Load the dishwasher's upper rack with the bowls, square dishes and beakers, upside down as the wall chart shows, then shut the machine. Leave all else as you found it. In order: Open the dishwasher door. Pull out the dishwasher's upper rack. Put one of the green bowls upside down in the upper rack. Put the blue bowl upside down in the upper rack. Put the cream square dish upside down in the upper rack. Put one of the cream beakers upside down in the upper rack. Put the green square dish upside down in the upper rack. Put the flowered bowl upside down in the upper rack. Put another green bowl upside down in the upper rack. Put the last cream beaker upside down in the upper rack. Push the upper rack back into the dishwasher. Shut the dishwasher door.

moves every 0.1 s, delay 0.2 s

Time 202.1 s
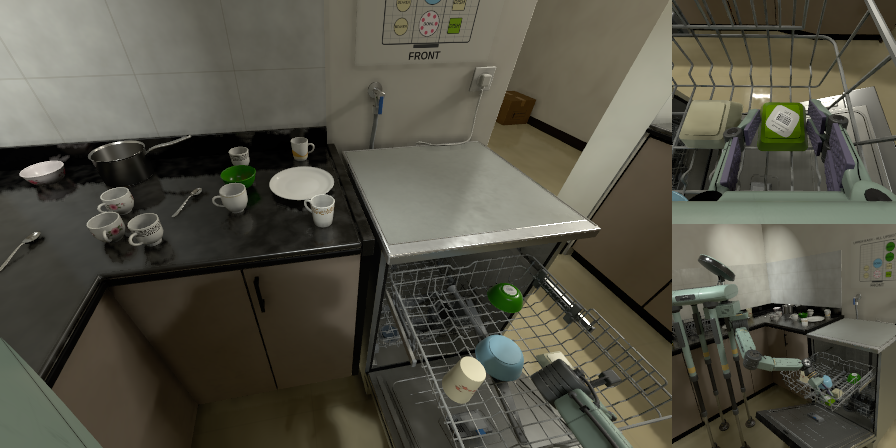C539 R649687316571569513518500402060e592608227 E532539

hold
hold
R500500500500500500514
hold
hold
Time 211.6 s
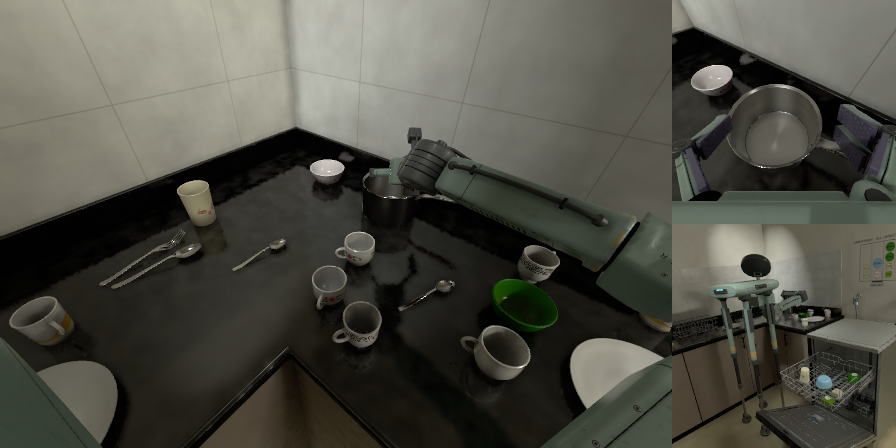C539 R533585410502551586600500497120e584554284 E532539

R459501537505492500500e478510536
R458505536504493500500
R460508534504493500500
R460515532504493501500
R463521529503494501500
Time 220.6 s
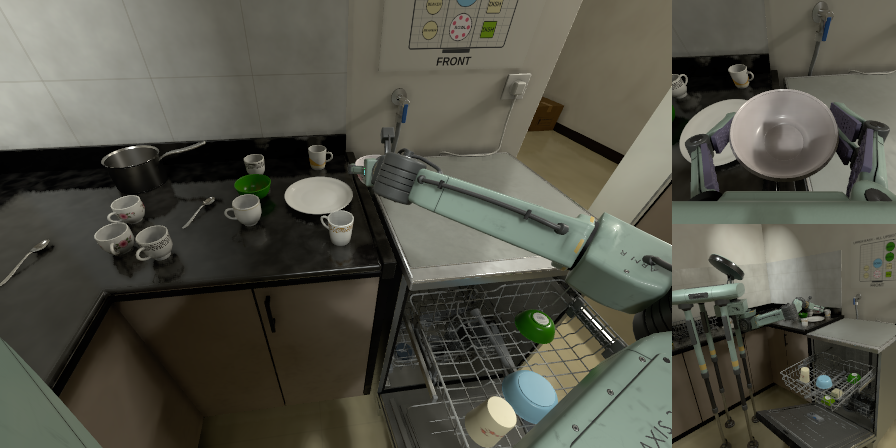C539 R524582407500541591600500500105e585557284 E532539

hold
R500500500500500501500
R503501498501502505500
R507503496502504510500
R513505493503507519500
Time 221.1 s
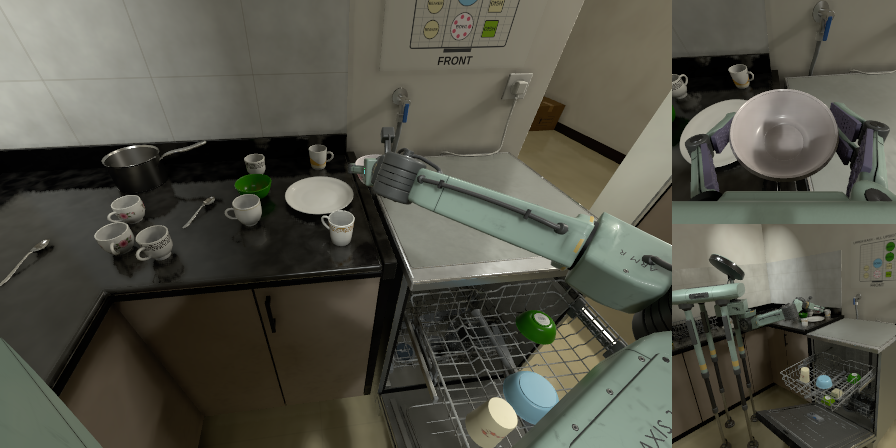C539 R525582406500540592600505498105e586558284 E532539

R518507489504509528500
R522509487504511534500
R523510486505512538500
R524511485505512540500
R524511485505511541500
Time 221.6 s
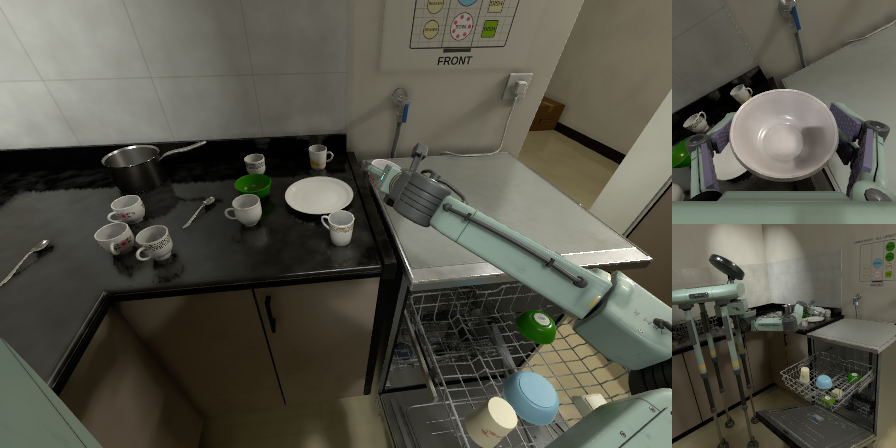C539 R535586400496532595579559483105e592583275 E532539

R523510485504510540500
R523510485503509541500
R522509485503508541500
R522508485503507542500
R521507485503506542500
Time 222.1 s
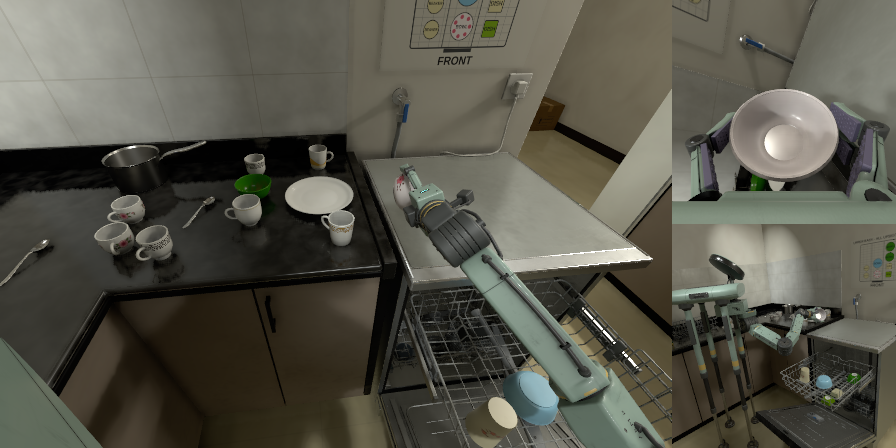C539 R547592392492521597513597480105e588617261 E532539

R521505485502506542500
R521503486502505542500
R521503486502503541500
R521504486501502541500
R520505486501501541500
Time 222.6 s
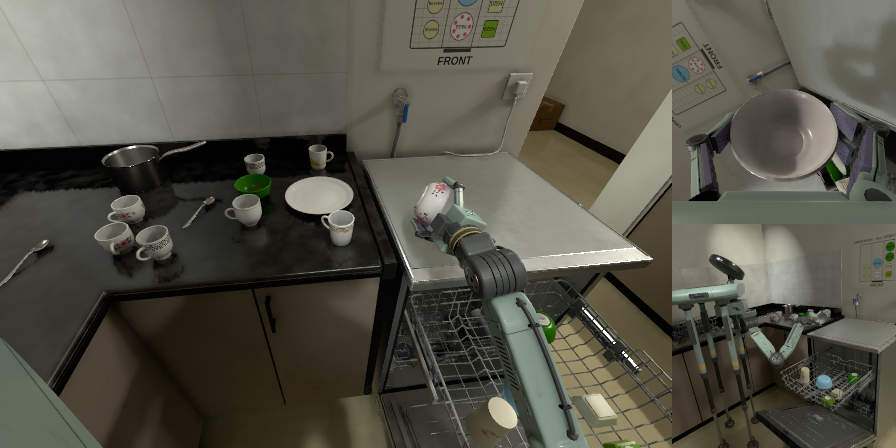C539 R557594385489511599446583485105e574640251 E532539

R521510486500501542500
R520515487500500542500e471524489
R518520488500499537500e472522490
R515523489500499532500e471520491
R511525492500499523500
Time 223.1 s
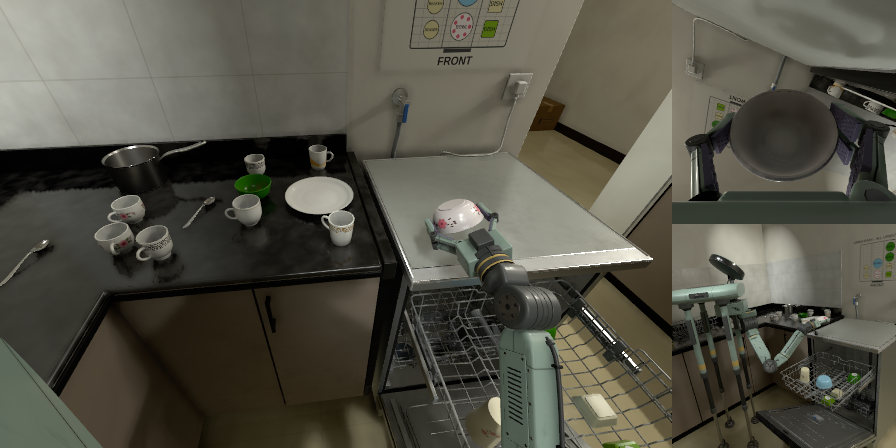C539 R568600377485500599404524486105e559653246 E532539

R506524496500499514500
R503524498
R500520500
R500515500499500500500
R500510500
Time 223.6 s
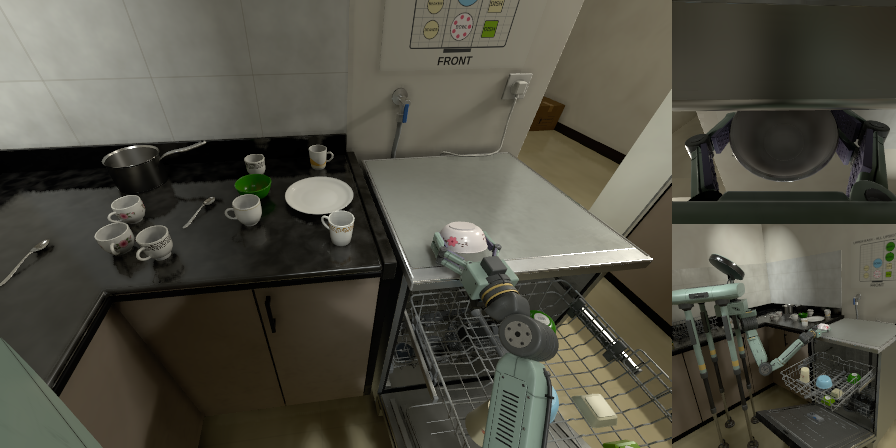C539 R571613375485496599401500485105e547661244 E532539

hold
hold
hold
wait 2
R499500501
hold
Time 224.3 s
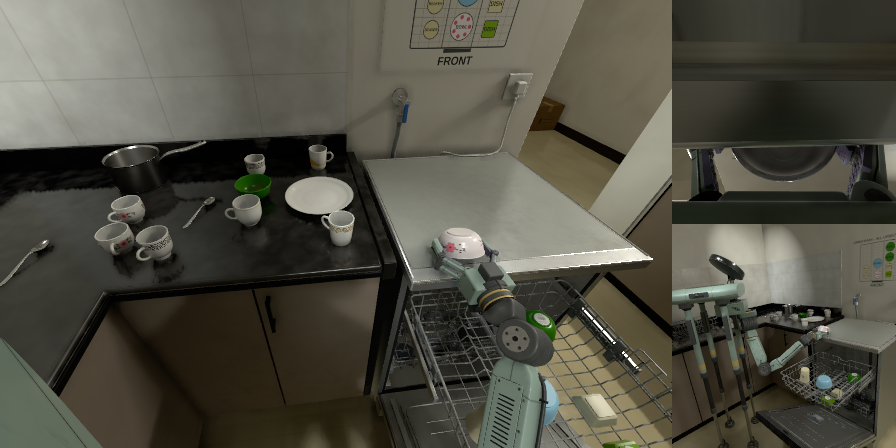C539 R571615375485497599401500485105e545661244 E532539

hold
hold
R500500500500500500515
hold
hold
hold
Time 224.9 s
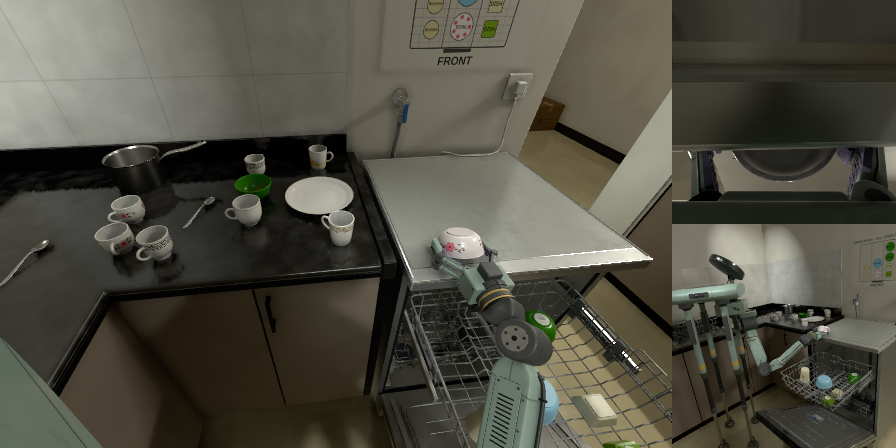C539 R571615375485497599401500485107e545661244 E532539

hold
hold
hold
hold
hold
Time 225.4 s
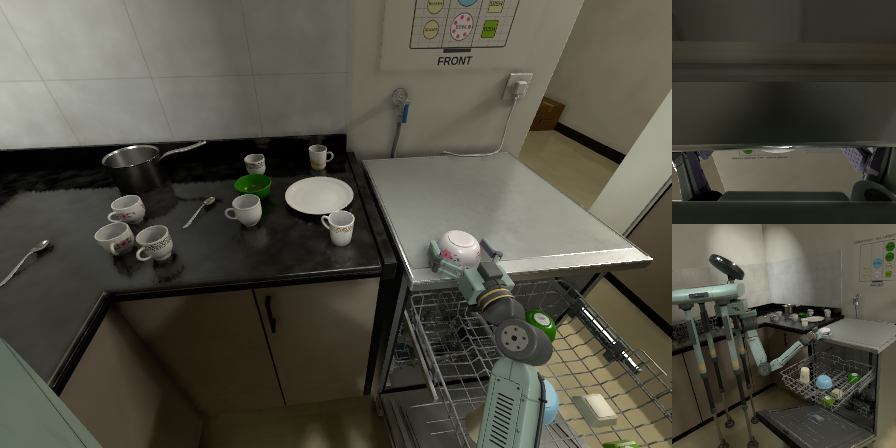C539 R571615375485497599401500485120e545661244 E532539

hold
R500498498500500499500
R501494494500501496500
R502488488499501491500
R503482482498501486500
R503478478497500480500e523489487
R504476477496499473500e532482484
R502480482495496467500e538476485
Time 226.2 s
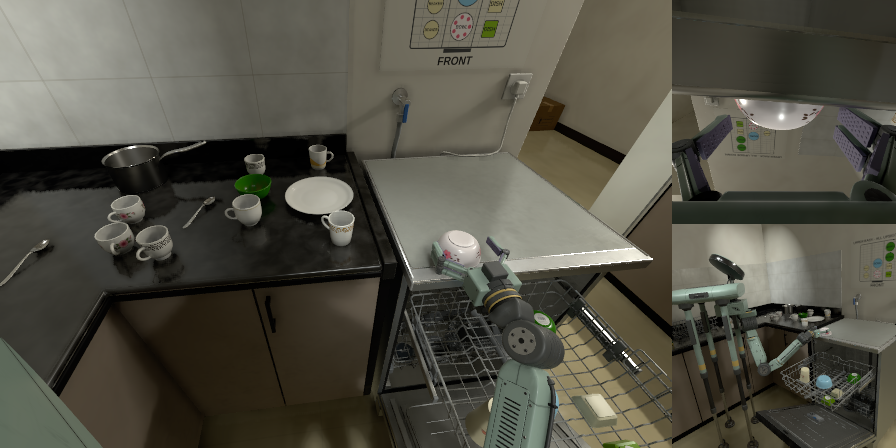C539 R571609369486501599402515486120e550659240 E532539

R501484487495494462500e541470487
R500489492494492459500e543465489
R500491495493491456500e544460491
R499493497493490455500e541457493
R499494498493490456500
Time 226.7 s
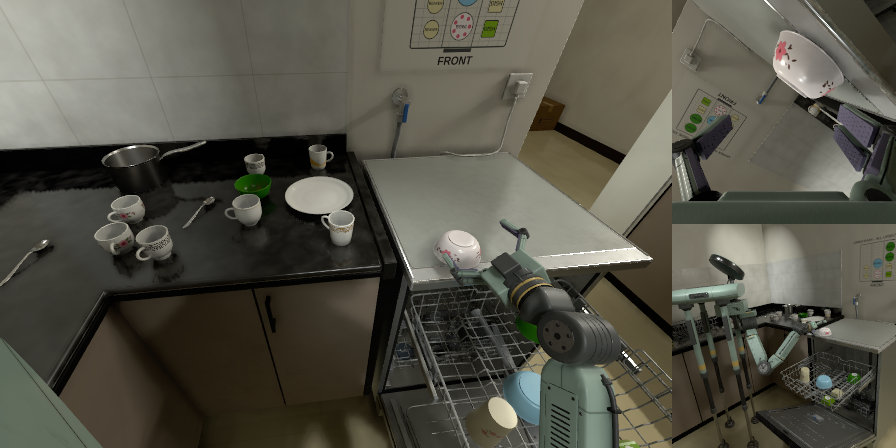C539 R572600362484521596434570474120e571643233 E532539

R500494498493490456500
R500495498493488457500
R499497499493484458500
R499500502492480460500e523453501
R499503503490477462500
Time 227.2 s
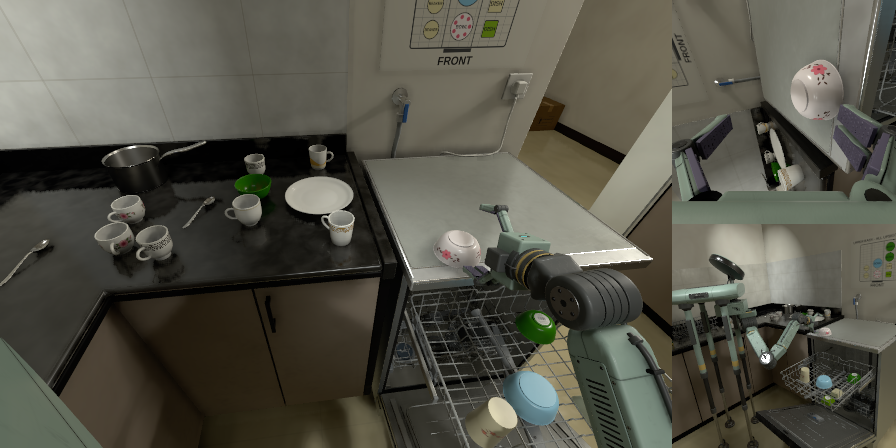C539 R572597360492544589511589457120e588620232 E532539

R499505504489475462500
R498506505489474463500
R498506505489473463500
R499506504489475466500
R499505504490477468500e506461516
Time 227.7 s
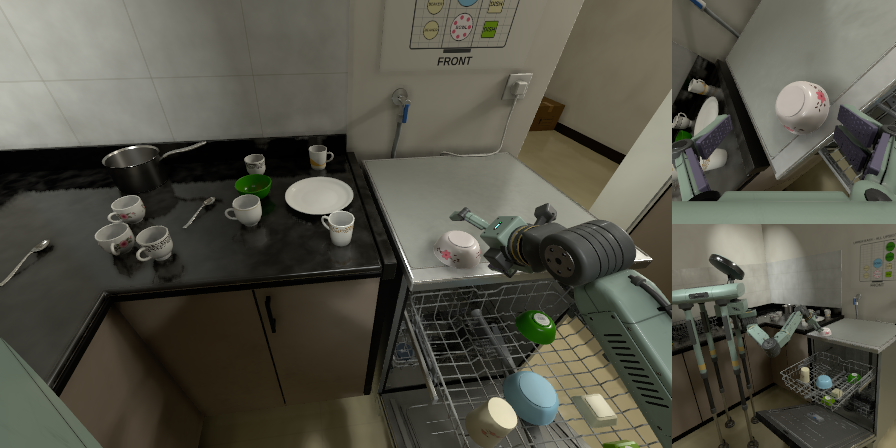C539 R571600363494565576581548466120e596596238 E532539

R499503504492482475500
R499502502495488483500
R500501501497493490500
hold
hold
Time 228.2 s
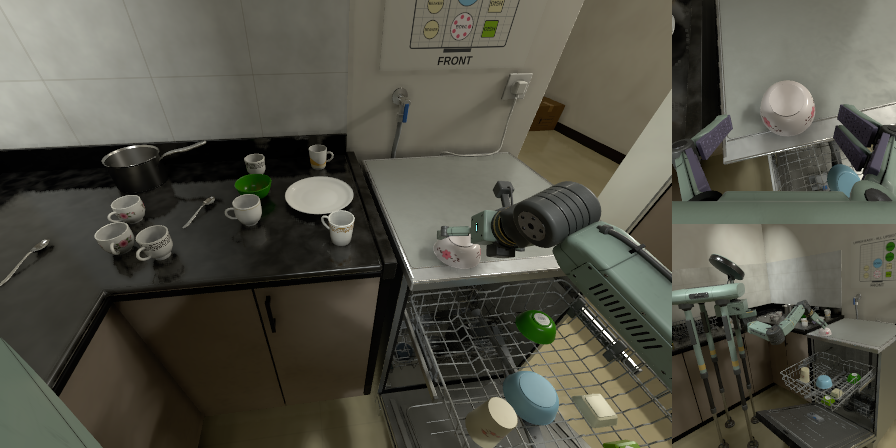C539 R571601364503576565600502493120e598582244 E532539

hold
R501504504
R501508508
R501514514
R502518517
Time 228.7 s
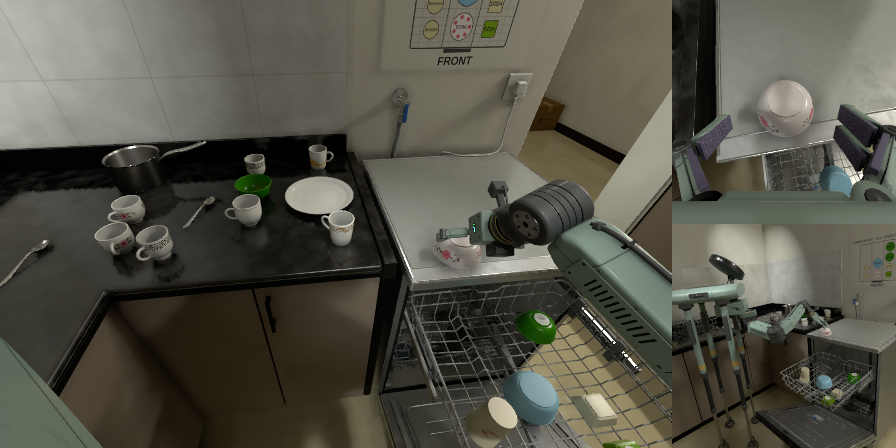C539 R571603366504577564600500494120e598583245 E532539

R502521519
R502522518
R501519514
R500514509500499500476
R500509504
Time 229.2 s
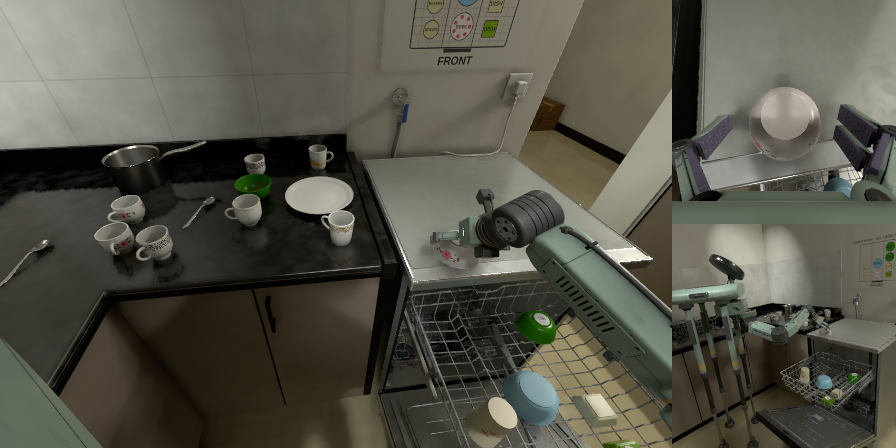C539 R572614375503577564600500494120e597588252 E532539

R500506502
hold
hold
R500500500
hold
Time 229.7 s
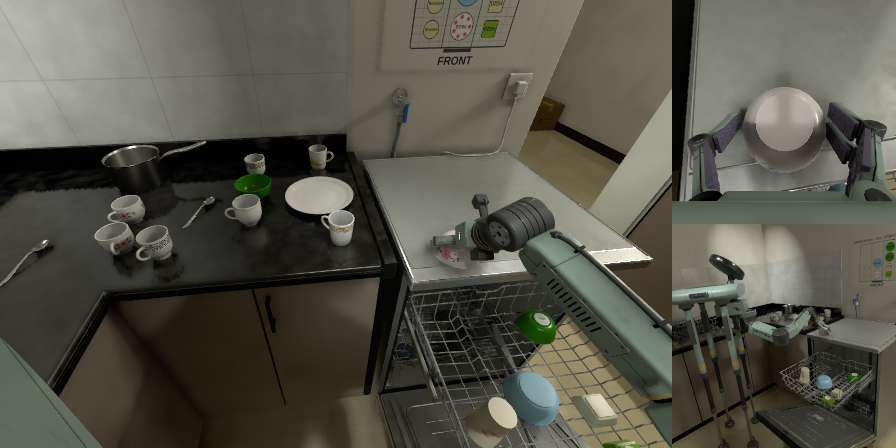C539 R572616376503577564600500495099e597590253 E532539

hold
R500500500500500500496
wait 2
R500496500
R500491500e501491500
R500485500
R500482500
R500483500
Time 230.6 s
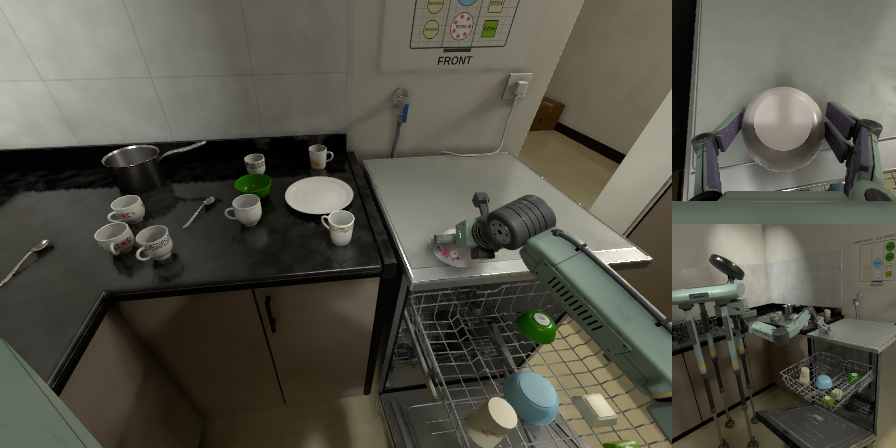C539 R572613376503577564600500495099e597587253 E532539

R500488500
R500493500
hold
hold
hold
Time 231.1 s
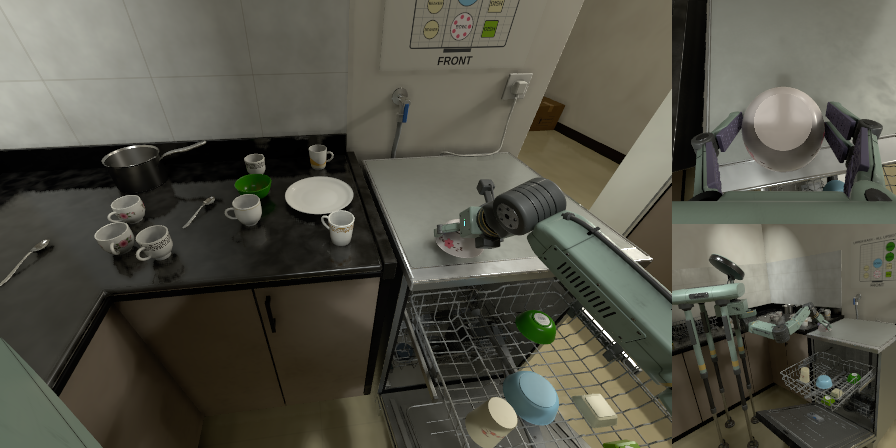C539 R572608376503577564600500495099e597584254 E532539

R504500494500504500500
R508501486500508500500
R515501473500514500500
R520502463500520500500
R524503455500524500500
R527503451500527500500
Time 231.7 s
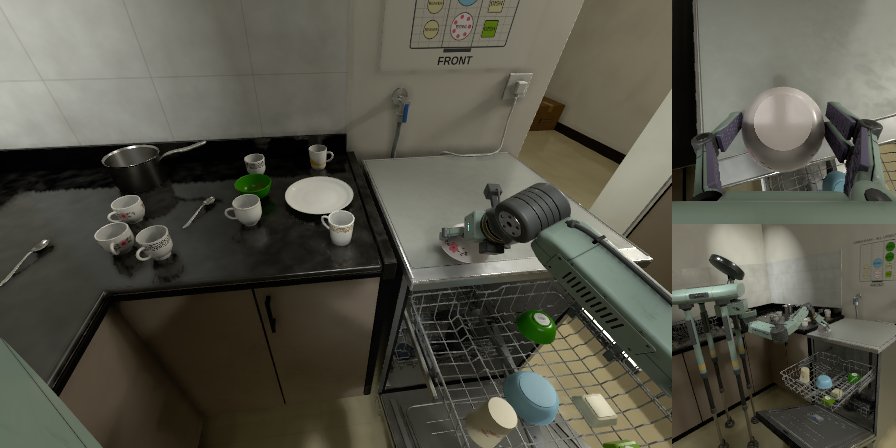C539 R578608366515577563597500476099e598584245 E532539

R528503449499528500500e498493468
R528504449499528500500
R527507450499528500500
R527513451499529500500
R527522454499530500500
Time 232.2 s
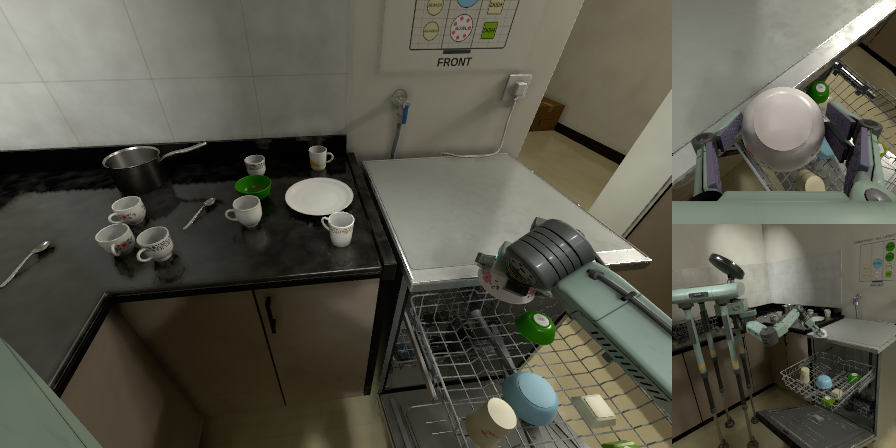C539 R590611342541576550577501436099e597584228 E532539

R524529459499530500500
R523536462499530500500
R523541463499530500500e498513496
R522542464499530500500e500501497
R521542464499530500500e501493500
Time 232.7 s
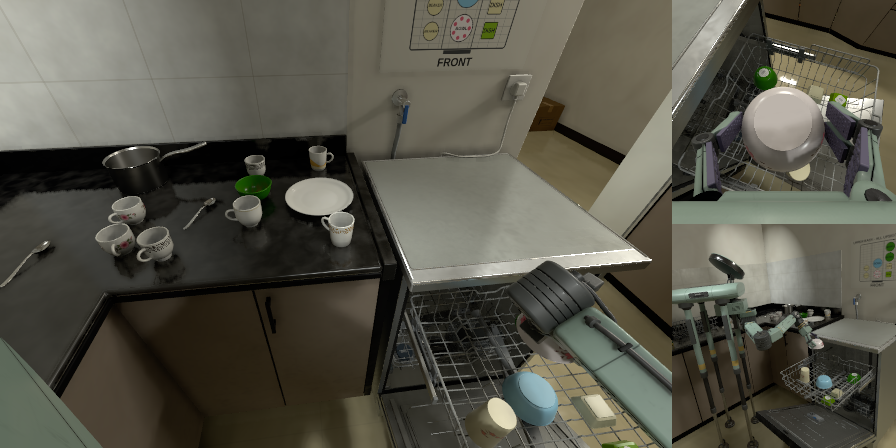C539 R604625320560577522533501406099e595590221 E532539

R521541464499530500500e502485503
R521542464500530500500e502487505
R521540465500528500500e502490504
R520541465500528500500e500507504
R517541471500524500500e499519502
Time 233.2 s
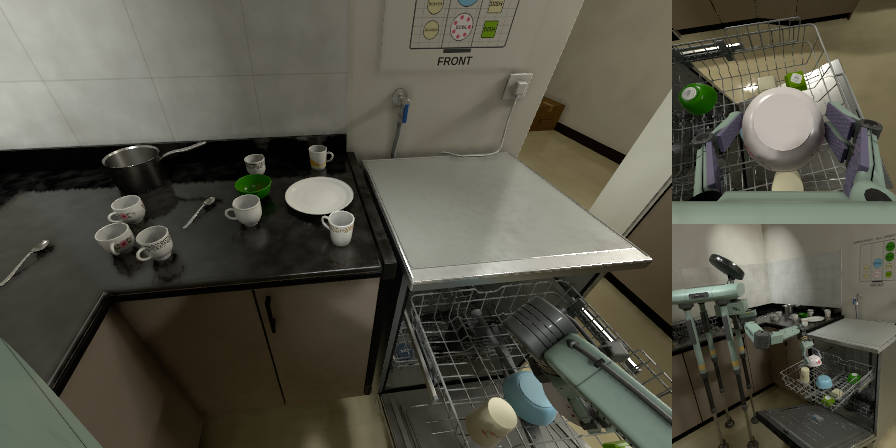C539 R615647300563576487479500402099e596584222 E532539

R513544476500520500500
R508547485500513500500
R504545492500507500500
R501542497
R500537500
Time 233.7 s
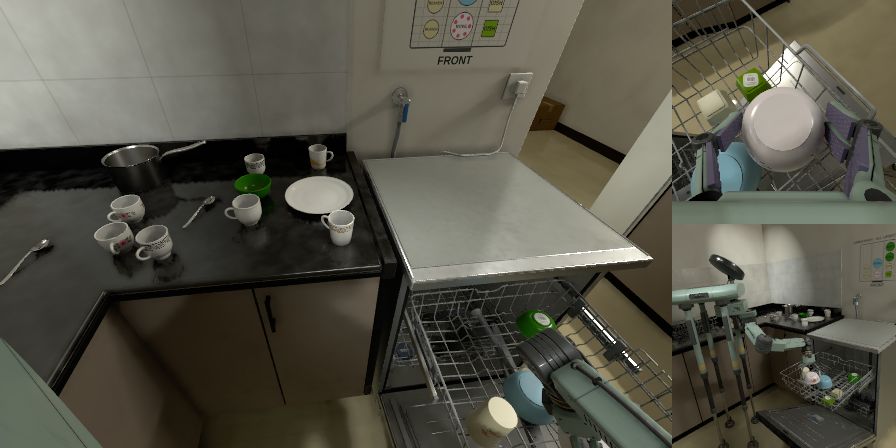C539 R622670288554576465446500416099e594596224 E532539

R500529501
R499523500
R499516500
R500511500501500500514
R500506500
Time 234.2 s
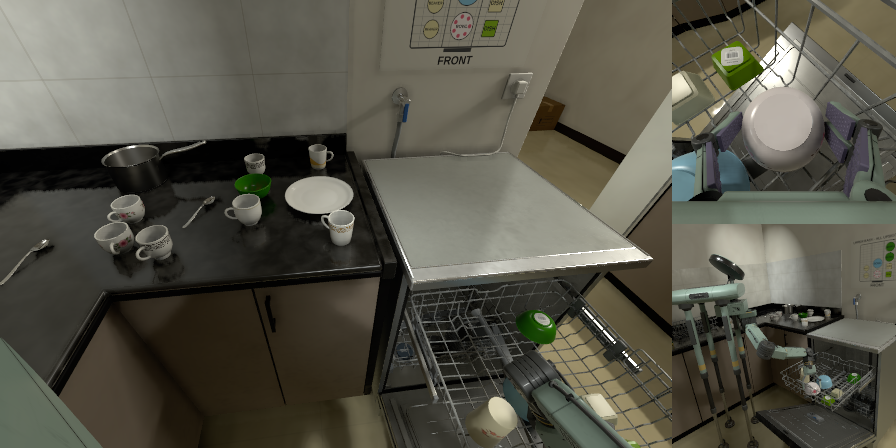C539 R622686287554576465446500416099e593604226 E532539

hold
hold
R500500500
hold
hold
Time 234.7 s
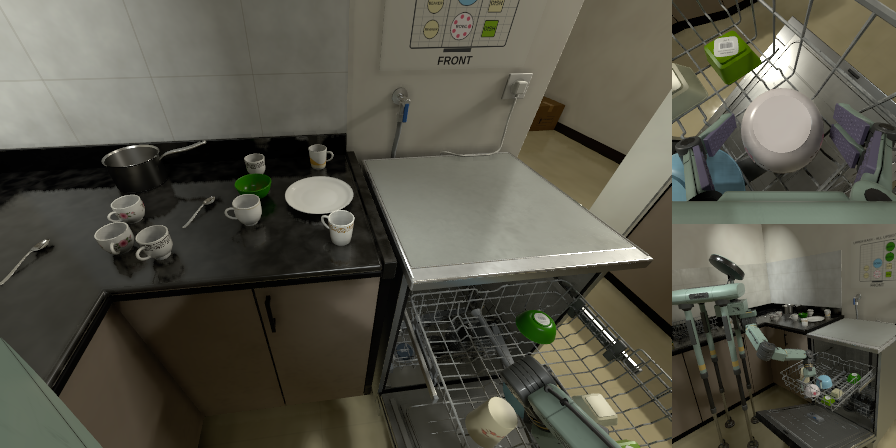C539 R622688287554577465445500416113e593605226 E532539

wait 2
R499496501
R498491501
R497483502
R496476503
R497466503
R499459501
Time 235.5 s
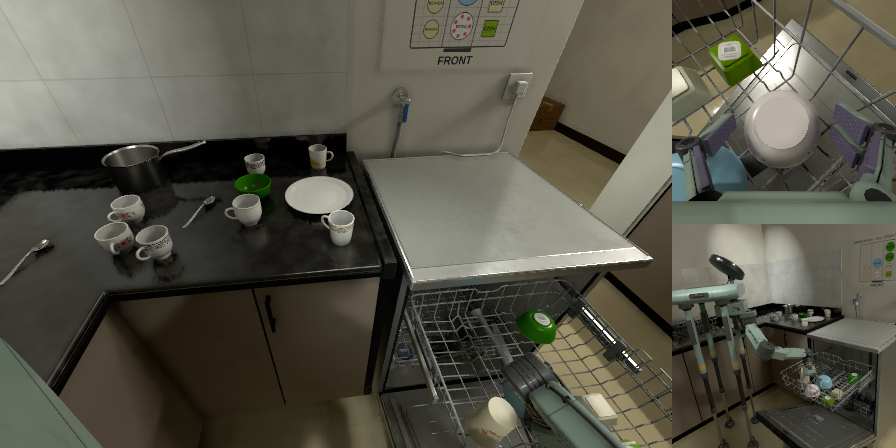C539 R621682288554577465446501416113e593602225 E532539

R502457498e504474495
R504459497e505466497
R505467497e504466499
R504478498e502477499
R502489499e501488500
